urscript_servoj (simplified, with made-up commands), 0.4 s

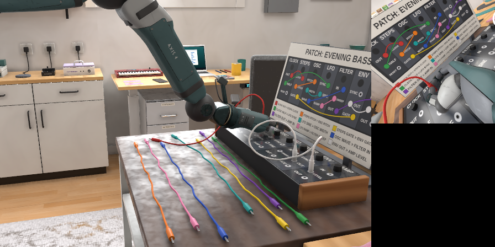R joints 15 74 76 -37 88, 814 -161 892, 86 40 -32, 35 -92 -21, 0, tips 17 37 105, 20 56 109, 7 46 63. Torso joints 705. Camera -10 -821 1188, 61 75 -28, 78 -63 -1
servoj([0.2546, 1.2865, 1.3196, -0.6455, 1.5413])
rq_move(255)
set_thumb([0.017, 0.037, 0.105])
set_index([0.020, 0.056, 0.109])
set_middle([0.007, 0.046, 0.063])
set_torso([0.705])

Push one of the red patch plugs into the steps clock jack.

servoj([0.2544, 1.2897, 1.3262, -0.6549, 1.5409])
rq_move(254)
set_thumb([0.020, 0.051, 0.098])
set_index([0.021, 0.042, 0.100])
set_middle([0.007, 0.045, 0.063])
